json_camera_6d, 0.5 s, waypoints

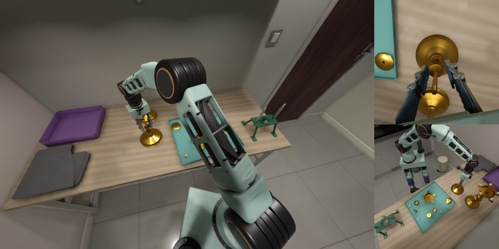R -245 14 756, 3 63 78, -78 50 -38, 39. Base. Camera 1503, 0 -62 -78
{"arm": {"position": [-0.245, 0.014, 0.756], "rotation": [0.630, 0.595, -0.499, -0.777, 0.504, -0.379], "gripper": 0.039}, "base": [0.000, 0.000, 0.000]}

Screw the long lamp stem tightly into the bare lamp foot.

{"arm": {"position": [-0.245, 0.014, 0.756], "rotation": [0.975, -0.186, 0.119, 0.220, 0.761, -0.611], "gripper": 0.039}, "base": [0.000, 0.000, 0.000]}
